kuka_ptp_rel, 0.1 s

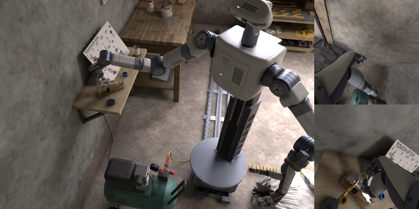R joints 34 38 21 65 -9 -85 44, 514 -713 157, -1 0 -100, 16 -99 0, 11, tips 17 28 106, 18 66 108, 6 43 69, -10 40 61, -21 41 54. L joints -4 55 33 125 -118 82 -73, 493 411 352, 61 -64 -47, -45 -76 46, 96, tips 15 12 123, 21 -106 124, 4 -106 125, -13 -107 122, -28 -104 102. Torso joints 812. Base. Camera 984 483 1215, -42 -53 -74, -76 65 -3

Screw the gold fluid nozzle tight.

R: PTP_REL {A1 -1.82, A2 1.89, A3 1.54, A4 -0.63, A5 9.54, A6 2.98, A7 -12.64}
R: GRIP(11.1)
R: SET_little({little_x 0.2, little_y 0.7, little_z 1.0})
